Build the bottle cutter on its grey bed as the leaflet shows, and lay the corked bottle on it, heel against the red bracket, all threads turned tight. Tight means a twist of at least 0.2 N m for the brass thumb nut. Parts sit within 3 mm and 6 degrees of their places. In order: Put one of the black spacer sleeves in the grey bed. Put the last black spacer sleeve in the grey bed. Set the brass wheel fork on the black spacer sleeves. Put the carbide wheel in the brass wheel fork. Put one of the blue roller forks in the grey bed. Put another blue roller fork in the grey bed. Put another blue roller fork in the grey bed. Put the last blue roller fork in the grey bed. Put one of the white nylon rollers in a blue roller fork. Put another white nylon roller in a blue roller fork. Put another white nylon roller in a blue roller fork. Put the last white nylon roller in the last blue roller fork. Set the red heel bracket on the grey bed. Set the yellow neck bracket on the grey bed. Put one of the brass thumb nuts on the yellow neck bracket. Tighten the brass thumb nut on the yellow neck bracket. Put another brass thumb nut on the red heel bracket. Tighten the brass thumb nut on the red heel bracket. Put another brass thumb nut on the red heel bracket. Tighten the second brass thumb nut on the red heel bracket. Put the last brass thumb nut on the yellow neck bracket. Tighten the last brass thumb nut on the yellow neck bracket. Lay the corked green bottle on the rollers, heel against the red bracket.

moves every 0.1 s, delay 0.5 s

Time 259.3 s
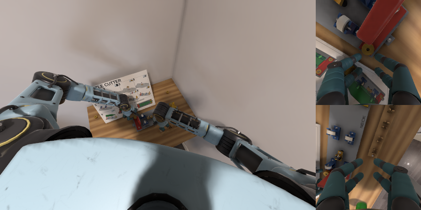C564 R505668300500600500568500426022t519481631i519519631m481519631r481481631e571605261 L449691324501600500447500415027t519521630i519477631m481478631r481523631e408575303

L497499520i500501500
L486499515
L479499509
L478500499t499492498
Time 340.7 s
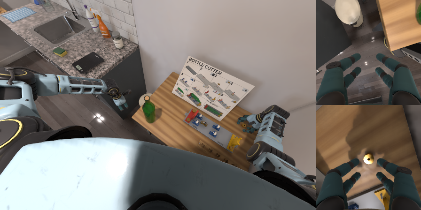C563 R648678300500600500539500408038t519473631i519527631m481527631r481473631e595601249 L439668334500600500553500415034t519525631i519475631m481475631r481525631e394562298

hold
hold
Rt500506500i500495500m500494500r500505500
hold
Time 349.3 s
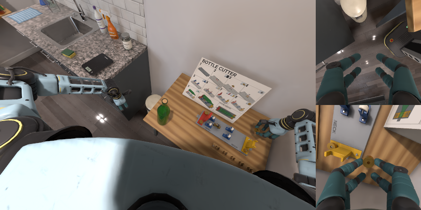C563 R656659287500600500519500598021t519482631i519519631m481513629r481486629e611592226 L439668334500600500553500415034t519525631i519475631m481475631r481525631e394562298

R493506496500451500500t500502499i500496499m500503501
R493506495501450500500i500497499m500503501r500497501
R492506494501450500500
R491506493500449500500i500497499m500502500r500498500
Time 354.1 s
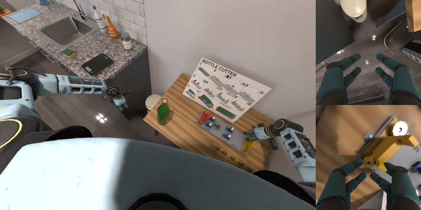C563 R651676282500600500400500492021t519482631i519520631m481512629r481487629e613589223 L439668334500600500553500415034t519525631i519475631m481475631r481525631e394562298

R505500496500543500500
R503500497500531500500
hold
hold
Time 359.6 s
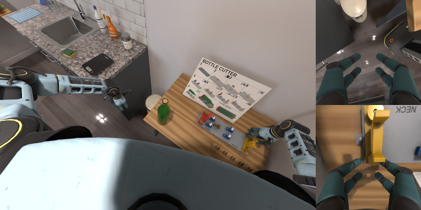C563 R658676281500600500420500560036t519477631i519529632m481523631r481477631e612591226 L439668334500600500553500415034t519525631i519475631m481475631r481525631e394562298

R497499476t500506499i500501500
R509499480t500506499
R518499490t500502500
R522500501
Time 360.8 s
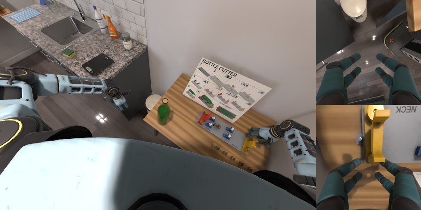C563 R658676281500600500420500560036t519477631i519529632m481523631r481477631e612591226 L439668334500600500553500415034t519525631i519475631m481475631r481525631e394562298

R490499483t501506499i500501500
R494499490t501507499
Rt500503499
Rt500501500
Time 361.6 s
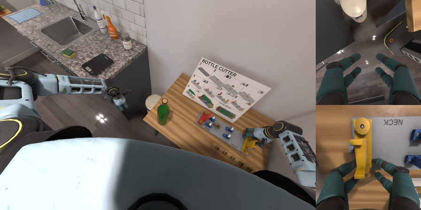C563 R649676280501600500420500560029t519478631i519523631m481523631r481477631e612591220 L439668334500600501553500415034t519525631i519475631m481475631r481525631e394562298

R515499489
R521499493
R522499501
R519500512
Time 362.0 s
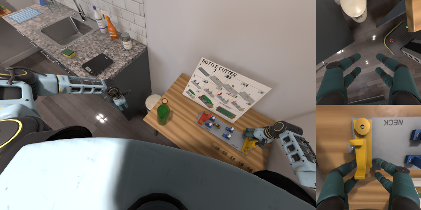C563 R649676279500600500420500560030t519477631i519523631m481523631r481477631e611591219 L439668334500600500553500415034t519525631i519475631m481475631r481525631e394562298

R515499520
R502500524i500490498
R489500522i500488498
R479500509i500494499
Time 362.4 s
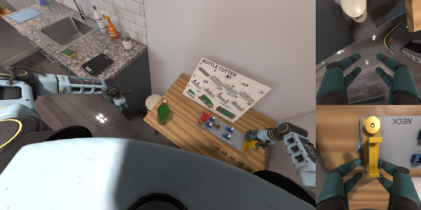C563 R654676277500600500420500560031t519477631i519524631m481523631r481477631e612590220 L439668334500600500553500415034t519525631i519475631m481475631r481525631e394562298

R476499495i500499500
R480498484
R486499478i500502500
R497499477t500506499
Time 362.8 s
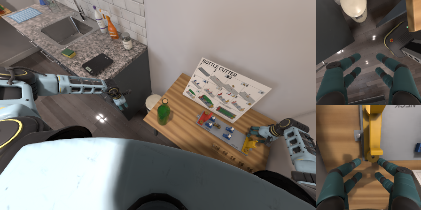C563 R657676283500600500420500560032t519477631i519525631m481523631r481477631e612591228 L439668334500600500553500415034t519525631i519475631m481475631r481525631e394562298

R509499480t500506499
R519499490t500502500
R522500501
R519500512t500499500
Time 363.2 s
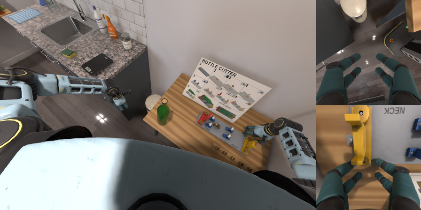C563 R651676282501600500420501560034t518472632i519522631m481523631r481477631e611592224 L439667334500600500553501415034t519525631i519475631m481475631r481525631e393562298

R515499520i500496500
R502499523i500490499
R489500521i500488499
R479500509i500494499
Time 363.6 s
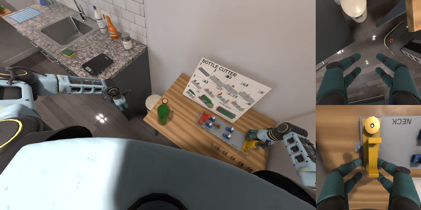C563 R654676277500600500420500560030t519478631i519524631m481523631r481477631e612590220 L439668334500600500553500415034t519525631i519475631m481475631r481525631e394562298

R476499495i500499500
R480498484i500502500
R486499478
R497499477t501506499
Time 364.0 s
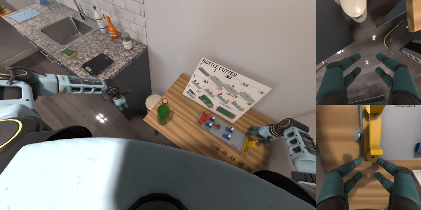C563 R657676283500600500420500560032t519477631i519525631m481523631r481477631e612591228 L439668334500600500553500415034t519525631i519475631m481475631r481525631e394562298

R509499480t501506499
R519499489t500502500
R522500501
R520500512
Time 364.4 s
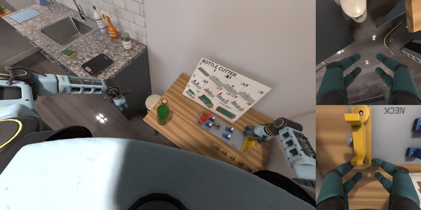C563 R651676282501600500420501560034t518472632i519522631m481523631r481477631e611592224 L439667334500600500553501415034t519525631i519475631m481475631r481525631e393562298

R515499520
R502499523i500490499
R488500521i500488498
R479499509i500494499
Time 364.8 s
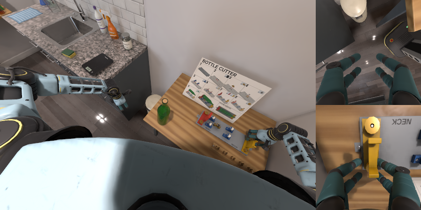C563 R654676277500600500420500560030t519478631i519524631m481523631r481477631e612590220 L439668334500600500553500415034t519525631i519475631m481475631r481525631e394562298

R476499496i500499500
R480498484i500501500
R486499478
R497499477i500501500
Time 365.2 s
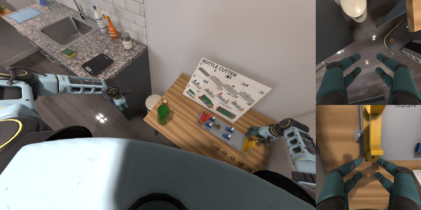C563 R657676283500600500420500560031t519477631i519525631m481523631r481477631e612591228 L439668334500600500553500415034t519525631i519475631m481475631r481525631e394562298

R510499480t501506499
R519499489t500502499
R521500501
R519500512t500499500
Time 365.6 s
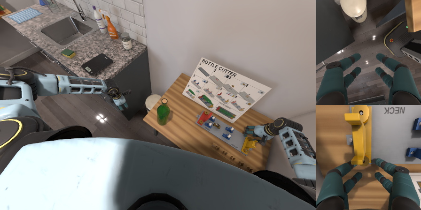C563 R651676282501600500420501560034t518472632i519522631m481523631r481477631e611591224 L439667334500600500553501415034t519525631i519475631m481475631r481525631e393562298

R515499520
R503500523i500491499
R489500521i500489498
R479500509i500494499
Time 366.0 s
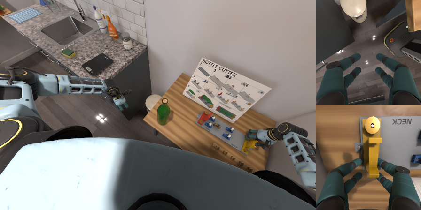C563 R654676277500600500420500560030t519478631i519524631m481523631r481477631e613590220 L439668334500600500553500415034t519525631i519475631m481475631r481525631e394562298

R476499495i500499500
R480498484
R485499479t500502500
R489499483t500506499i500501500
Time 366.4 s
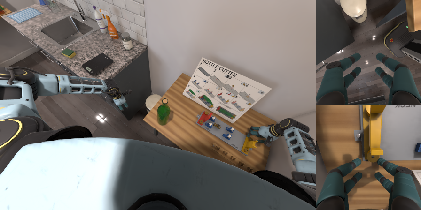C563 R657676283500600500420500560032t519477631i519525631m481523631r481477631e612591228 L439668334500600500553500415034t519525631i519475631m481475631r481525631e394562298

R494499490t500506499
hold
Rt501500500
Rt500499500
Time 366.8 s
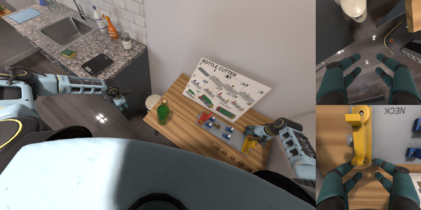C563 R651676282501600500420501560034t518472632i519522631m481523631r481477631e611591224 L439667334500600500553501415034t519525631i519475631m481475631r481525631e393562298

hold
hold
R507499493
R515499489
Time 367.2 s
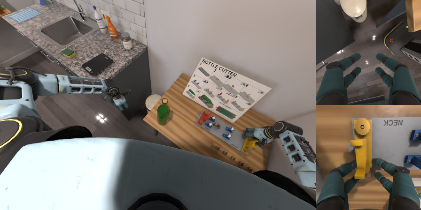C563 R649676279501600500420501560029t518478631i519523631m481523631r481477631e612590219 L439668334500600500553500415034t519525631i519475631m481475631r481525631e394562298

R521499493
R522499501
R519500512
R515499521
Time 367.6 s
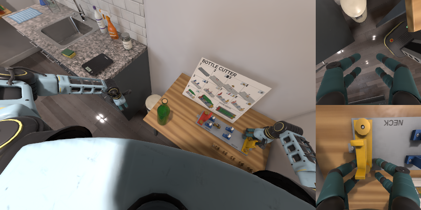C563 R649676279500600500420500560030t518477631i519523631m481523631r481477631e612590219 L439668334500600500553501415034t519525631i519475631m481475631r481525631e394562298

R503500524i500490499
R489500521i500488498
R479500509i500494499
R476499495i500499500
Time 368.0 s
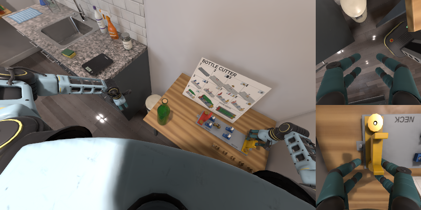C563 R655676278500600500420500560037t518477631i519530632m481523631r481477631e613590222 L439668334500600501553501415034t519525631i519475631m481475631r481525631e394562298

R480498484
R486499478
R497499477t501506499i500501500
R510499480t501506499
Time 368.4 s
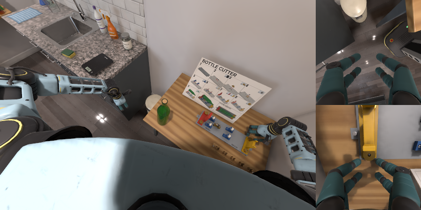C564 R655676284500600500420500560029t518477631i519522631m481523631r481477631e611591229 L439668334500600500553500415034t519525631i519475631m481475631r481525631e393562297

R519499490t500502500
R522500501
R519500512t500499500
R515499520
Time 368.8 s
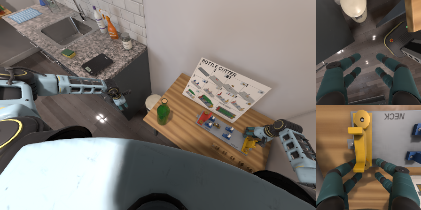C563 R650676281501600500420501560032t518474631i519522631m481523631r481477631e611591222 L439667334500600501553501415034t519525631i519475631m481475631r481525631e393562298

R502500522i500490499
R488500518i500488498
R479499508i500493499
R478498496i500499500
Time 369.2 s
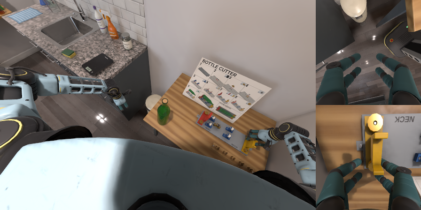C563 R656676278500600500420500560036t519478631i519530632m481523631r481477631e613590222 L439668334500600501553500415034t519525631i519475631m481475631r481525631e394562298

R483498488
R489500484i500502500
R500500482t500505499
R511499482t500506499i500501500
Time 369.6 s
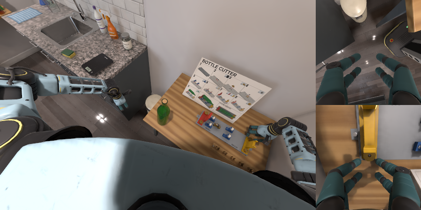C564 R655676284500600500420500560029t519477631i519522631m481523631r481477631e611591228 L439668334500600500553500415034t519525631i519475631m481475631r481525631e393562297

R518499489t500503500
R518499499t500500501
R515500508
R511500515t500499500i500494499
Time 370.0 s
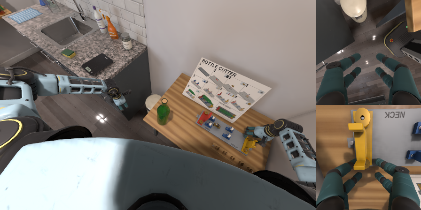C563 R651676281501600500420501560032t519474631i519522631m481523631r481477631e612591223 L439667334500600501553501415034t519525631i519475631m481475631r481525631e393562298

R500500518i500490498
R489500518i500489498
R480499509
R479499498i500499500
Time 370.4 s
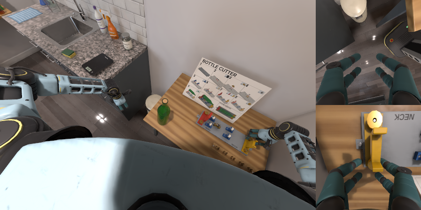C563 R656676278500600500420500560036t519478631i519530632m481523631r481477631e613590223 L439668334500600501553500415034t519525631i519475631m481475631r481525631e394562298

R484499488i500502501
R490499484
R500499481t501505499
R511499482t501506499
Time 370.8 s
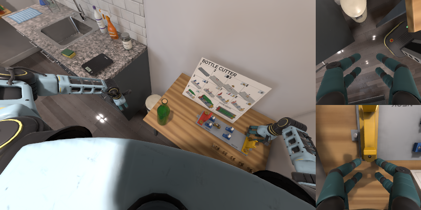C563 R655676284500600500420500560029t519477631i519522630m481523631r481477631e611591228 L439668334500600500553500415034t519525631i519475631m481475631r481525631e393562297

R517499489
R518500499t500501500
R515499508t500499500
R511500515i500494499
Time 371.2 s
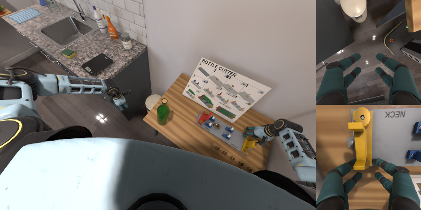C563 R651676281501600500420501560033t518474632i519523631m481523631r481477631e611591223 L439667334500600501553501415034t519525631i519475631m481475631r481525631e393562298

R500500518i500490498
R489500518i500489498
R480499509
R479499498i500499500
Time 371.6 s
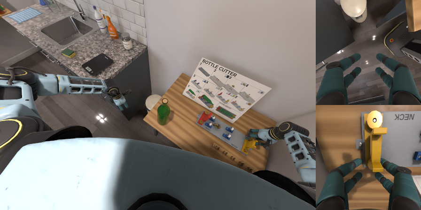C563 R656676278500600500420500560036t519478631i519530632m481523631r481477631e613590223 L439668334500600500553500415034t519525631i519475631m481475631r481525631e394562298

R484499488
R488500485t500502500i500502500
R492499488
R495499493t500506499i500501500
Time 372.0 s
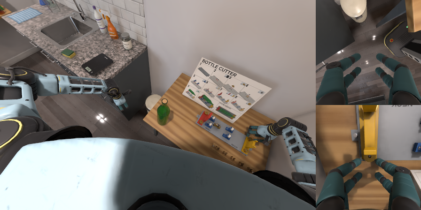C563 R655676284500600500420500560029t519477631i519522631m481523631r481477631e612591228 L439668334500600500553500415034t519525631i519475631m481475631r481525631e393562297

Rt500505499
hold
Rt500504499
hold
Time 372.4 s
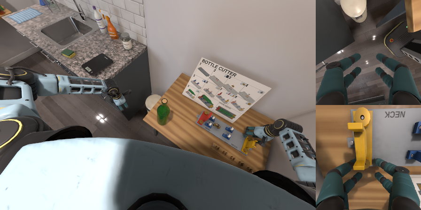C563 R650676281501600500420501560032t519473632i519522631m481523631r481477631e611591223 L439667334500600501553501415034t519525631i519475631m481475631r481525631e393562298

R503499496
R511499490
R517499489
R519499494t500499500
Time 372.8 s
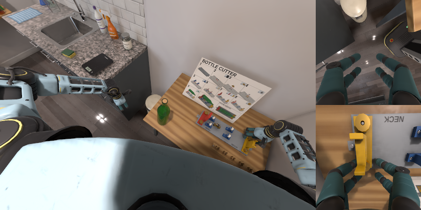C563 R650676280500600500420500560030t519476631i519523631m481523631r481477631e612590221 L439668334500600500553500415034t519525631i519475631m481475631r481525631e394562298

R517499504
R514499512t500498501
R506500518t500498501i500492499
R494500519i500489498
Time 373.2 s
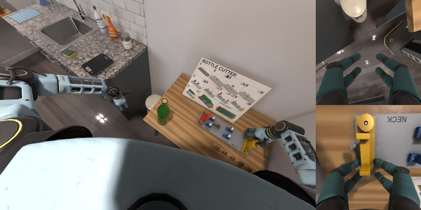C563 R652676279500600500420500560027t519479630i519523631m481523631r481477631e612590221 L439668334500600500553500415034t519525631i519475631m481475631r481525631e394562298

R484500514i500490498
R479499503i500496499
R482498492i500501500
R487499486i500502501
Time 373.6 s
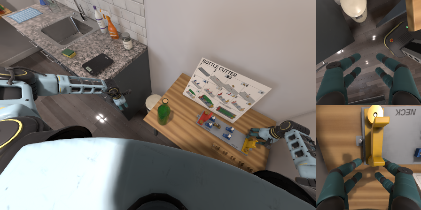C563 R657676280500600500420500560037t519478631i519531632m481523631r481477631e613590225 L439668334500600501553500415034t519525631i519475631m481475631r481525631e395562298

R494500482
R506499481t500506498
R515498485
R518499494t500501500
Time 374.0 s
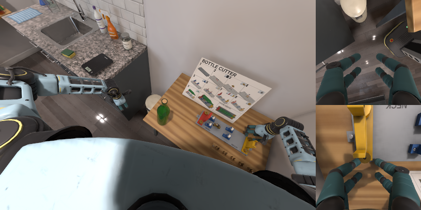C563 R653676284501600500420501560029t518475632i519521630m481523631r481477631e611591227 L439668334500600500553500415034t519525631i519475631m481475631r481525631e393562297

R516499504
R514499512
R507500518i500492498
R495500519i500489498
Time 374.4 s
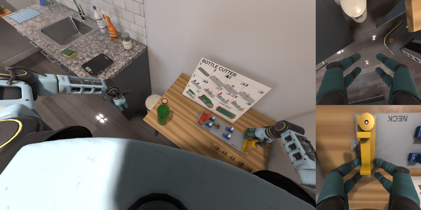C563 R652676279501600500420500560029t518477631i519523631m481523631r481477631e612590221 L439667334500600501553501415034t519525631i519475631m481475631r481525631e394562298

R484500514i500489498
R479499503i500496499
R481499493i500501500
R486499486
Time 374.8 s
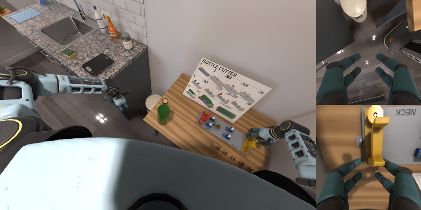C563 R657676280500600500420500560037t519477631i519531632m481523631r481477631e613590225 L439668334500600500553500415034t519525631i519475631m481475631r481525631e395562298

R494500482
R506499481
R515498485t500505498
R518499494t500501499
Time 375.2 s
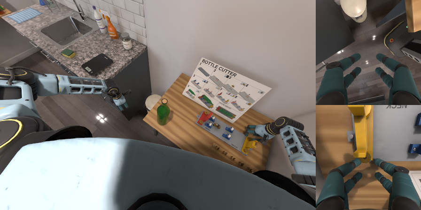C563 R653676284501600500420501560029t518476632i519521630m481523631r481477631e611591227 L439668334500600500553500415034t519525631i519475631m481475631r481525631e393562298

R516499504
R514499512t500499501
R506500513500497499500i500492499
R493500506500491500500i500489498
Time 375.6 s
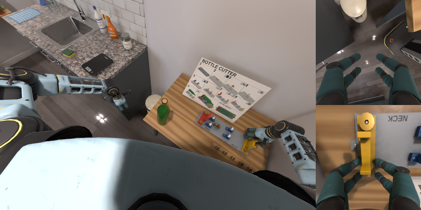C563 R652676279501600500420500560029t518477631i519523631m481523631r481477631e612590221 L439667334500600501553501415034t519525631i519475631m481475631r481525631e394562298

R484500500500478500500i500489498
R482499498500462500500i500490498
R485499498500450500500
R488499499500445500500
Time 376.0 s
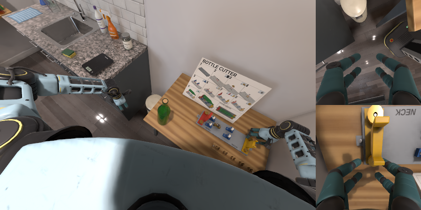C563 R657676280500600500420500560038t518477631i519531632m481523631r481477631e613590225 L439668334500600500553500415034t519525631i519475631m481475631r481525631e395562298

R491500500500453500500
R495500499500470500500i500497500
R497500499
Ri500499500
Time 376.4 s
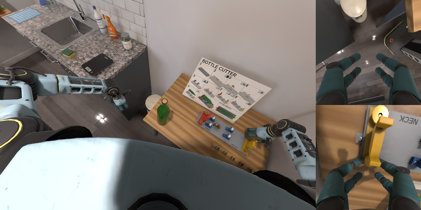C563 R653676281500600500407500536029t518477631i519522631m481523631r481477631e613590224 L439668334500600500553501415034t519525631i519475631m481475631r481525631e394562298

hold
Ri500501500
Rt500506500i500499500m500496500r500505500
Ri500500501
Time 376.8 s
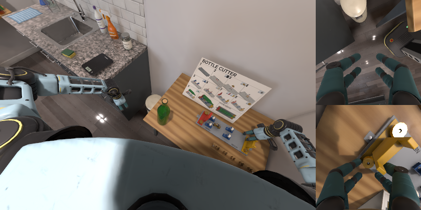C563 R650676281501600500401501490026t518477631i519520630m481523631r481477631e614588222 L439668334500600500553500415034t519525631i519475631m481475631r481525631e394562298

Rt500506499i500501500m500496500r500505500
Rt500500499m500496500r500505500
Rm500496500r500505500
Rm500496500r500505500
Rm500496500r500505500
